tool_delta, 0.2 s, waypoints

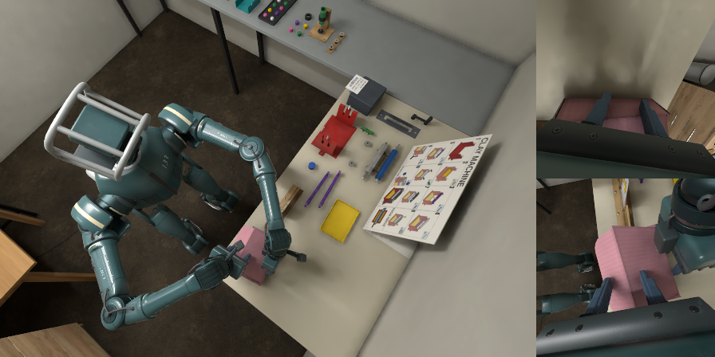R -152 976 83, 25 90 35, 85 -3 -52, 48. L -45 1057 44, -12 94 -31, -47 -33 -82, 50. Base. Camera 1949, -6 94 33, 100 6 0

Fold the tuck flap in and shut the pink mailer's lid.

R496502509478501485493 L500500500500500500500 B500500500
